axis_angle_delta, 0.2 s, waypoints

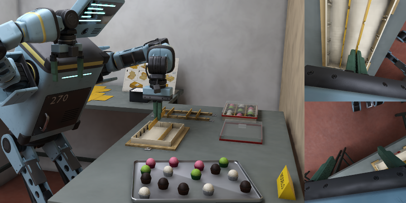R 319 -176 245, 0 0 -100, 0 100 0, 110. L 555 73 76, -1 3 -100, -94 -35 0, 2. Base. Camera 1393 -1108 458, -58 79 -22, 81 59 1

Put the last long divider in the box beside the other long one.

right position: 0.0 0.1 0.0
left position: -0.2 -2.1 -1.3; rotation: -0.93 -0.36 -0.01 0.3; gripper: 0.3
base: 0.0 0.0 0.0
